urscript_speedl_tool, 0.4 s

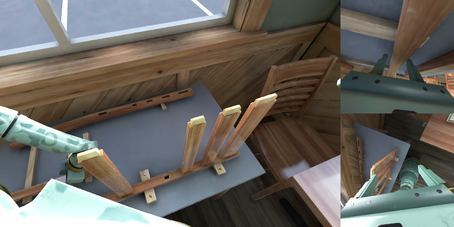R 387 233 206, -24 96 15, 75 28 -60, 110. L -397 662 179, -58 79 -20, 34 1 -94, 53. Base. Head 17 53. Camera 1409, 0 80 60, 100 0 0

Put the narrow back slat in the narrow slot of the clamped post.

speedl(in_tool([0.000, 0.000, 0.000, 0.00, 0.00, 0.00]), a=5) # right
rq_move(0) # right
speedl(in_tool([0.000, 0.002, 0.018, 0.00, 0.00, 0.00]), a=5) # left
rq_move(133) # left
set_base([0.000, 0.000, 0.000])
set_head([0.00, 0.00])
